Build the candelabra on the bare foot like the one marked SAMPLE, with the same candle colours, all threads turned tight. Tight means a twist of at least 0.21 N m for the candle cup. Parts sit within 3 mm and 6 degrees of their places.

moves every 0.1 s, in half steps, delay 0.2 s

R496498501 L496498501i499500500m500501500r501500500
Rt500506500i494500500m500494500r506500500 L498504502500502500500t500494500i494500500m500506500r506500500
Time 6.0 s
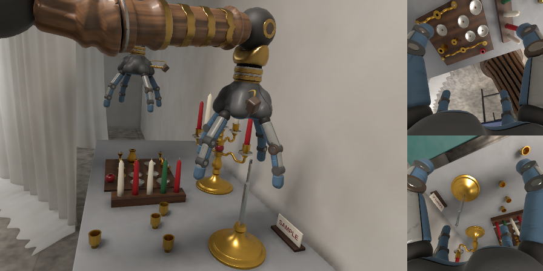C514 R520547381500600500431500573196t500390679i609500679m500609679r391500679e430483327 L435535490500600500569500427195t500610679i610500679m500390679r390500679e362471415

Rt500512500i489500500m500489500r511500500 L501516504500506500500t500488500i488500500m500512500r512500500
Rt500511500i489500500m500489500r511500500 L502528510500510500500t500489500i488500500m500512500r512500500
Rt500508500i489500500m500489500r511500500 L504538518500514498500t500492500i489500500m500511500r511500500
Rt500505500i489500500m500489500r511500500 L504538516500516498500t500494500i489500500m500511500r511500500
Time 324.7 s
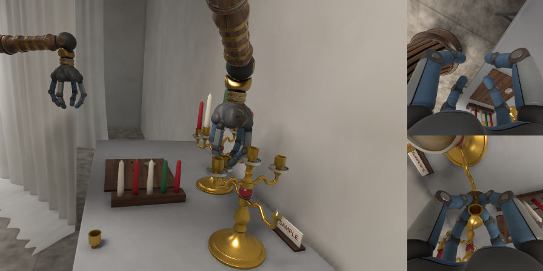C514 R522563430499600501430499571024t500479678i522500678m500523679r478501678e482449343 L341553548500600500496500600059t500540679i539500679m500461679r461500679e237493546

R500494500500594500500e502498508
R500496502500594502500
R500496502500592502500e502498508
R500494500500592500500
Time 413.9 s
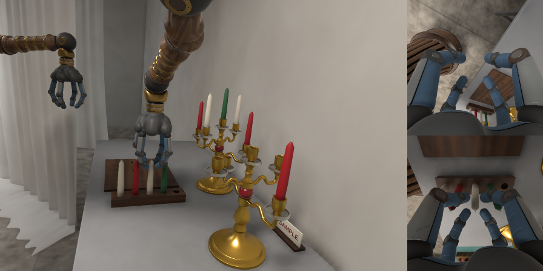C514 R461582454500600500589500455037t500472679i528500679m501528679r472500679e484463364 L341553548500600500496500600059t500540679i539500679m500461679r461500679e237494546

R499530496e496520509
R499514496e497512507
R498502498
hold
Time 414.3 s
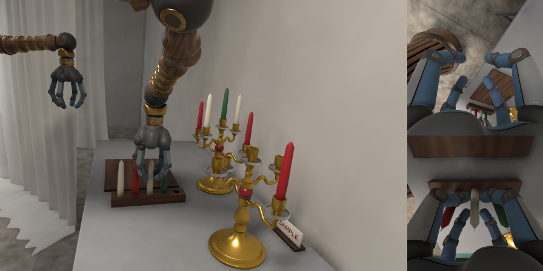C514 R461592454500600500589500455037t500472679i528500679m501528679r472500679e483470366 L341553548500600500496500600059t500540679i539500679m500461679r461500679e237494546

hold
Rt500502500i498500500m499497500r503500500
Rt500505500i496500500m499495500r505500500
Ri495500500r505500500
R500498498500498500500t500505500i495500500m500495500r505500500
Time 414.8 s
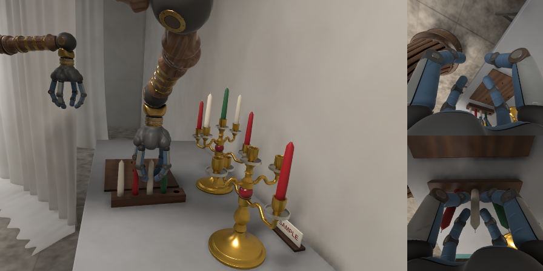C514 R461592454500600500589500455034t500473679i527500679m500527679r474500679e483471366 L341553548500600500496500600059t500540679i539500679m500461679r461500679e237494546

Rt500505500i495500500m500495500r506500500
Rt500505500i495500500m500495500r506500500
Rt500505500i495500500m500495500r506500500
Rt500505500i495500500m500495500r506500500
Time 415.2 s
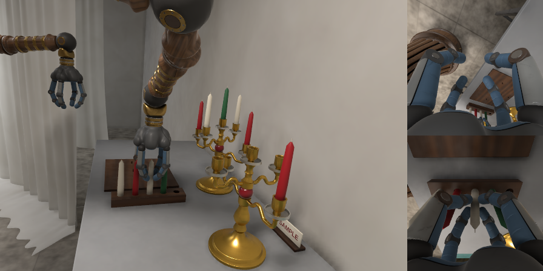C514 R461592454500600500590500456022t500480679i521500679m500521679r480500679e483470366 L341553548500600500496500600059t500540679i539500679m500461679r461500679e237494546

Rt500503500i494500500m500494500r504500499
R500500498500502500500t500503498i494500497m500494497r507500496
Rt500509494i486500491m500486491r515500491
R500498498t500514491i479500486m500479486r522500486
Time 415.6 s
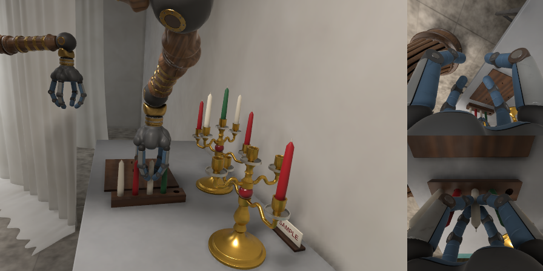C514 R461592454500600500590500456015t500483680i518500680m500518680r483500680e483470366 L341553548501600500496500600059t500540679i539500679m500461679r461500679e237494546

R498478498t500515491i478500486m500479486r523500485
R500456498t500514492i479500487r522500486
R503434493e508456488
R509418486e508440482
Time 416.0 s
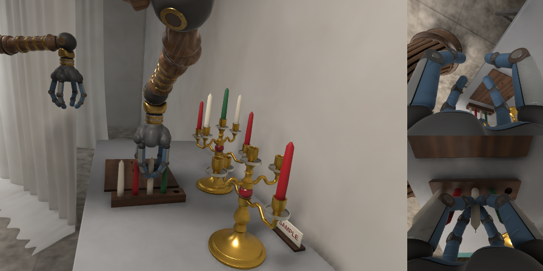C514 R461589454500600500589500455013t500484678i517500679m500516678r485500679e483470365 L341553548500600500496500600059t500540679i539500679m500461679r461500679e237494546

R532420470e504440464
R554430459e500442447
R568440449e495452442
R577446450e492454440
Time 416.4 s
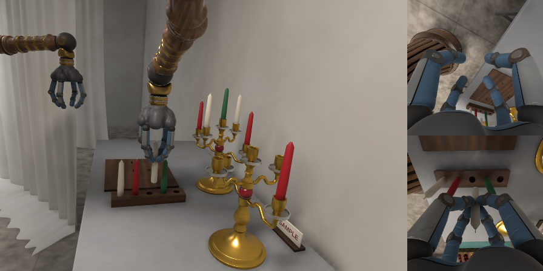C514 R466572450501600500589499455013t500484678i517500679m500516678r485500679e485458359 L341553548501600500496500600059t500540679i539500679m500461679r461500679e237494546

R581452449e490458447 Le507502503
R581452449e488460449
R579450451e488464456
R579450451e488468464
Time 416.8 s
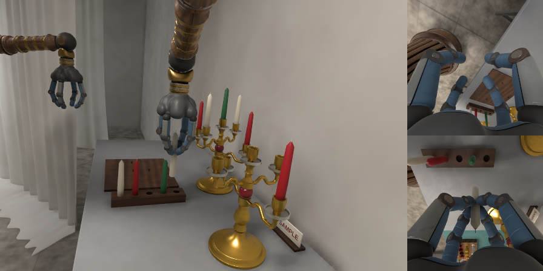C514 R483560439500600500590500455013t500484678i517500679m500516678r485500679e483447345 L341553548500600500496500600059t500540679i539500679m500461679r461500679e237494546

R580450453e488474466
R580448455e490478474
R581446459e492476481
R581446459e493480487
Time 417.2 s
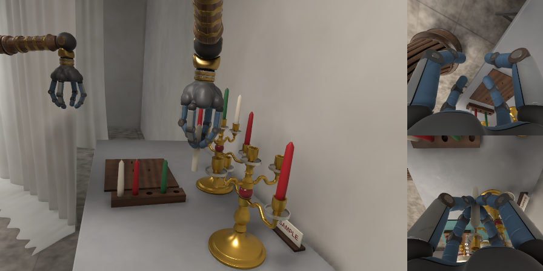C514 R501549428500600500590500455013t500484678i517500679m500516678r485500679e479439335 L341553548500600500496500600059t500540679i539500679m500461679r461500679e237494546

R582446465e494480493
R583446467e498482502
R584446471e502488510
R586446472e503488514
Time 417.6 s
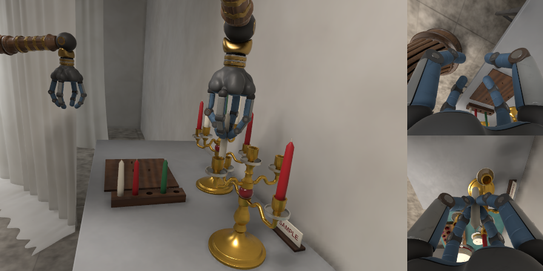C514 R519538420500600500589500455013t500484678i517500678m500516678r485500679e477434330 L341553548500600500496500600059t500540679i539500679m500461679r461500679e237494546

R586448474e507492521
R586450474e511498528
R584458473e511502530
R580470473e512506534
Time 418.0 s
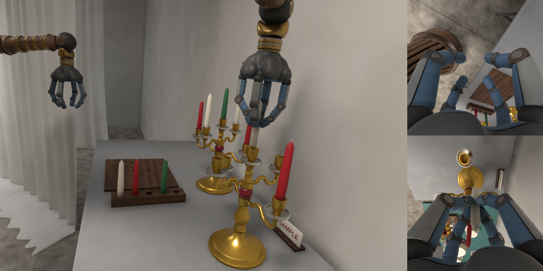C514 R539526414499600500590501455013t500484678i517500678m500516678r485500679e477431332 L341553548500600500496500600059t500540679i539500679m500461679r461500679e237494546

R559492480
R534510488
R513512495
hold
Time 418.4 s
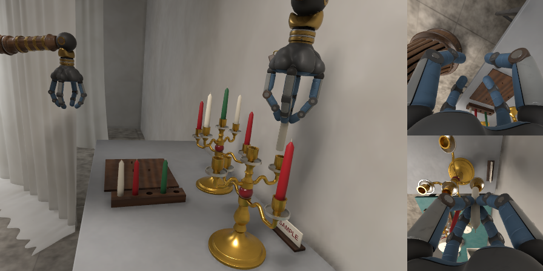C514 R555522409499600500589501455013t500484678i517500678m500516678r485500679e479432337 L341553548500600500496500600059t500540679i539500679m500461679r461500679e237494546

hold
hold
hold
R498498498
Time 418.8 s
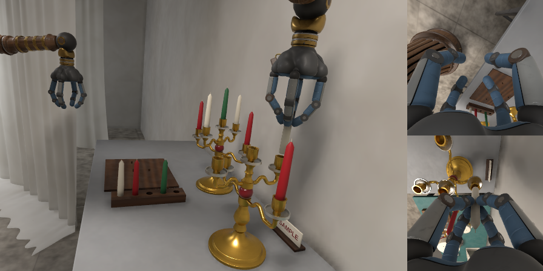C514 R556523408500600500589500455013t500484678i517500678m500516678r485500679e480434338 L341553547500600500496500600059t500540679i539500679m500461679r461500679e237494546

Rm500480488
R496496499
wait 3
R496510501
R497522503
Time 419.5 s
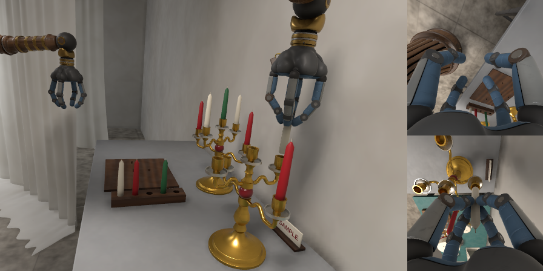C514 R556523408500600500589500455013t500484678i517500678m500516678r485500679e480433338 L341553548500600500496500600059t500540679i539500679m500461679r461500679e237494546

R497524503
R498522500498500500500
R498524498
R496524499e505512511
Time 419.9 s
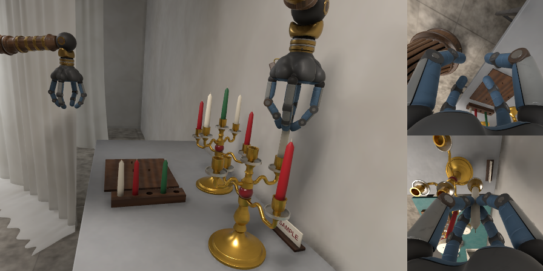C514 R556527409500600500589500455013t500484678i517500678m500516678r485500679e480436339 L341553548500600500496500600059t500540679i539500679m500461679r461500679e237494546

R496512501
hold
hold
R498500498
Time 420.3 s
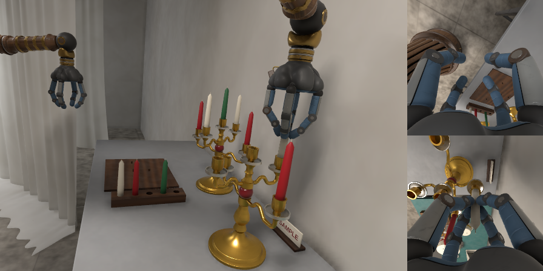C514 R556532409500600499589500455013t500484678i517500678m500516678r485500679e481438340 L341553548500600500496500600059t500540679i539500679m500461679r461500679e237494546

Rt500511494i484500491m500485492r516500491
Rt500504498i494500497m500495497r506500497
Rt500499500i501500500m500501500r499500500
R498498498t500499500i501500500r499500500
R498494498t500498500i502500500m500501500r499500500
R496478501t500498499i502500499m500502499r498500499
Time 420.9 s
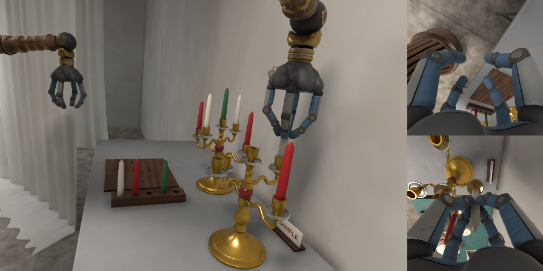C514 R556532409500600499589500455015t500483679i518500679m500518679r483500679e481438340 L341553548500600500496500600059t500540679i539500679m500461679r461500679e237494546

R496456501t500494499i505500499m500505499r493500499
R498428498t500491500i508500500m500509500r490500500e497468503
R494412499e495456503
R482420500t500496501e491456498
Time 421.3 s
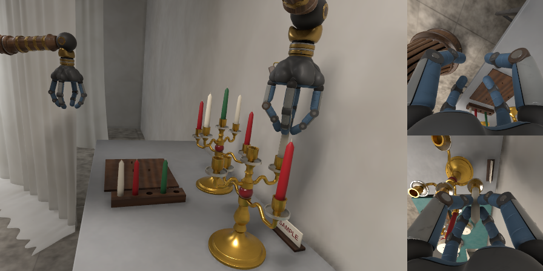C514 R556527409500600499589500455021t500480678i520500678m500520678r481500678e480436339 L341553548500600500496500600059t500540679i539500679m500461679r461500679e237494546

R466442504e492466494
R445474512500498502500e490480484
R429500520e489486480
R418526525500498500500e491496479
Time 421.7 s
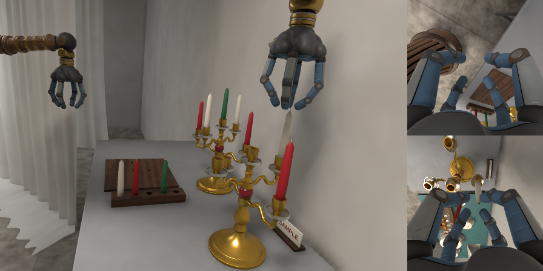C514 R552511409500600499589499455036t500472679i527500679m500528679r472500679e478426337 L341553548500600500496500600059t500540679i539500679m500461679r461500679e237494546

R415540530e497506488
R415548530500498502500e501512494
R415548530e502512498
R415548532502498502500e505518503
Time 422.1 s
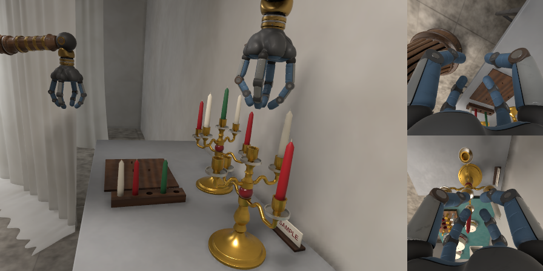C514 R535516415501600499590499457036t500472679i527500679m500528679r472500679e476424331 L341553548500600500496500600059t500540679i539500679m500461679r461500679e237494546

R415548532e505516505
R415550532500498500500
R415550534
R415550534500498502500
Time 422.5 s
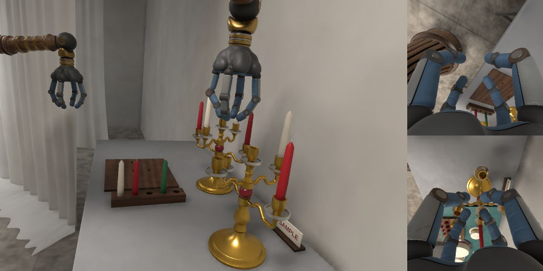C514 R517527422500600500591500458036t500472679i527500679m500528679r472500679e476426331 L341553548500600500496500600059t500540679i539500679m500461679r461500679e237494546

R417548531e512520524
R417546531502498502500
R415546534
R415546534500498500500
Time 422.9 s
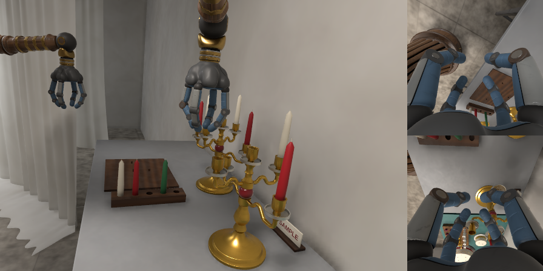C514 R498539430500600499591500459036t500472679i527500679m500528679r472500679e478430335 L341553548500600500496500600059t500540679i539500679m500461679r461500679e237494546

R415546534500498500500e517528545
R413544534e516530550
R413542534500498500500e516534550
R413542534500496500500e514540554
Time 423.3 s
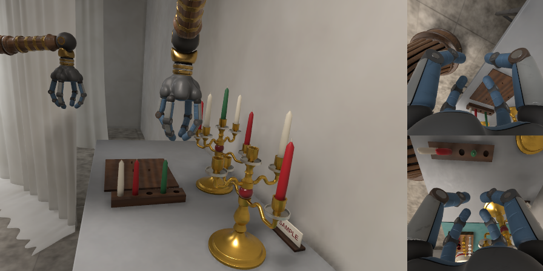C514 R480549438500600500592500460036t500472679i527500679m500528679r472500679e481437343 L341553548500600500496500600059t500540679i539500679m500461679r461500679e237494546

R415542534e512544561
R417544531502498502500e509544559
R422546526502498502500
R448542516
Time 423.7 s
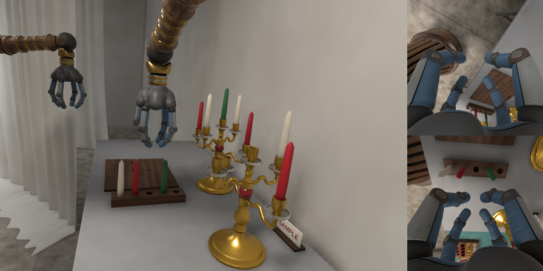C514 R461559446500600499592499462036t500472679i527500679m500528679r472500679e484445355 L341553548500600500496500600059t500540679i539500679m500461679r461500679e237494546

R473536506500498500500
R490520500
R495506497
hold
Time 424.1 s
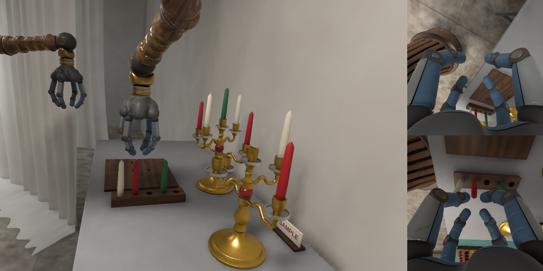C514 R449569451500600500593500463036t500472679i527500679m500528679r472500679e485454364 L341553548500600500496500600059t500540679i539500679m500461679r461500679e237494546

hold
hold
hold
R502500498
R503500497
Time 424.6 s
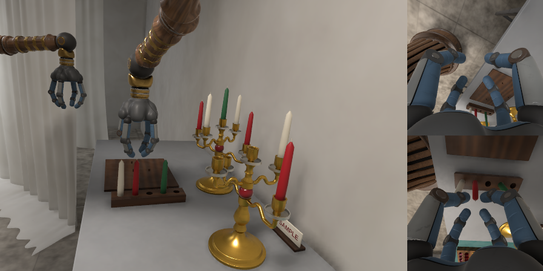C514 R448570451500600500593500463036t500472679i527500679m500528679r472500679e485455364 L341553548500600500496500600059t500540679i539500679m500461679r461500679e237494546

hold
R500498498
hold
hold
R500514498
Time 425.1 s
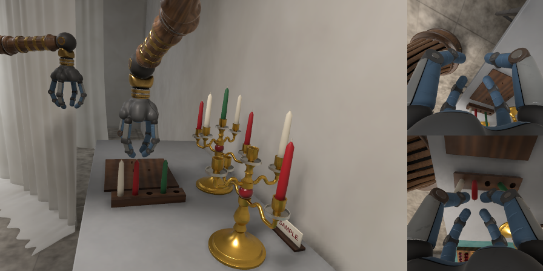C514 R449570451500600500593500463036t500472679i527500679m500528679r472500679e485455364 L341553548500600500496500600059t500540679i539500679m500461679r461500679e237494546

R500530498e500516508
R499550496e498532509
R497564497e496546509
R497568497e494548512
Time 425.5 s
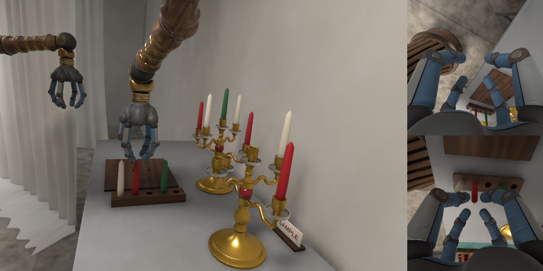C514 R449574451500600500593500463036t500472679i527500679m500528679r472500679e485456364 L341553548501600500496500600059t500540679i539500679m500461679r461500679e237494546

R497562497e494544510
R500548498e495532507
R500530498
R498512498
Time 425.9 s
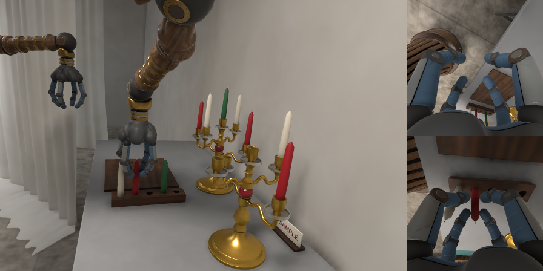C514 R449589450500600499593500463036t500472679i527500679m500528679r472500679e484467366 L341553548500600500496500600059t500540679i539500679m500461679r461500679e237494546

hold
hold
Rt500503500i498500500m500498500r503500500
Rt500505500i495500500m500495500r506500500
Rt500505500
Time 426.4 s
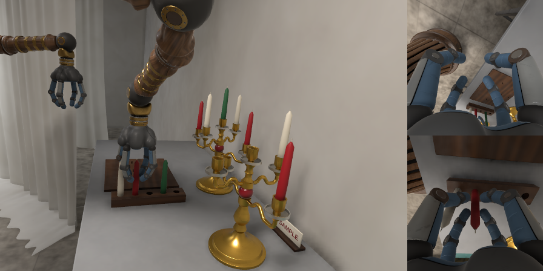C514 R449592450500600500593500463036t500472679i527500679m500528679r472500679e483469367 L341553548501600500496500600059t500540679i539500679m500461679r461500679e237494546

R500500498500498500500t500505500i495500500m500495500r506500500
Rt500505500i495500500m500495500r506500499
Rt500505500i495500500m500495500r506500499
Rt500505500i495500500m500495500r506500500
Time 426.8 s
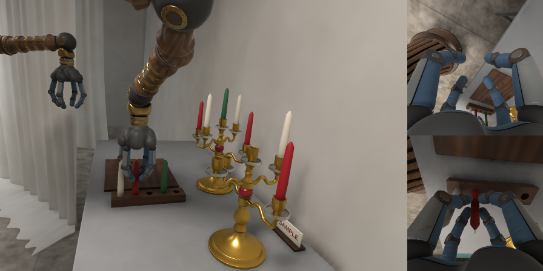C514 R449592450500600500593500464024t500479679i522500679m500523679r479500679e483469367 L341553548500600500496500600059t500540679i539500679m500461679r461500679e237494546

Rt500505500i495500500m500495500r505500500
Rt500501499i498500499m500498499r501500499
Rt500506496i490500494m500490494r509500494
R500500498500502500500t500511493i482500489m500483489r517500489
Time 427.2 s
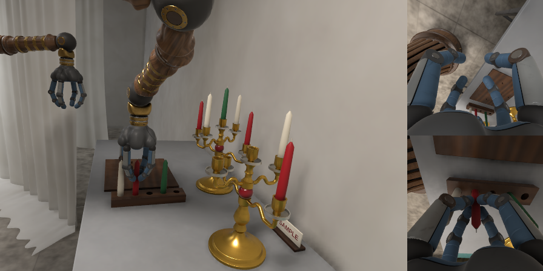C514 R449592450500600500593500464016t500484680i518500680m500519680r483500680e483469367 L341553548501600500496500600059t500540679i539500679m500461679r461500679e237494546

R500496498t500515491i478500486m500478486r522500486
R500478498i479500487m500479488
R501456496m500480488
R517436492e507454484
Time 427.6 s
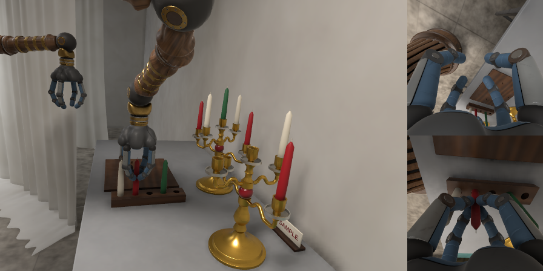C514 R449591450500600500593500463013t500485678i517500678m500517678r484500678e483469367 L341553548500600500496500600059t500540679i539500679m500461679r461500679e237494546

R535424490e507438478
R556424485e505436466
R573430479e501436461
R583434477e498438457
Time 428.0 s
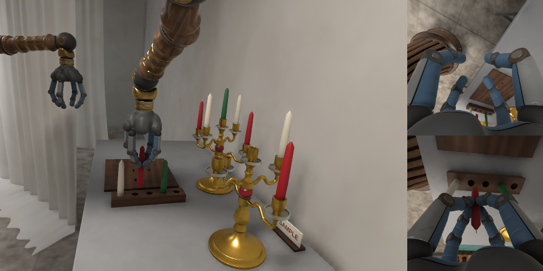C514 R454577449500600500593500463013t500485678i517500678m500517678r484500678e485459363 L341553548501600500496500600059t500540679i539500679m500461679r461500679e237494546

R585436476e495448458
R583438477e493454463
R583438477e492456467
R583436477e492460473
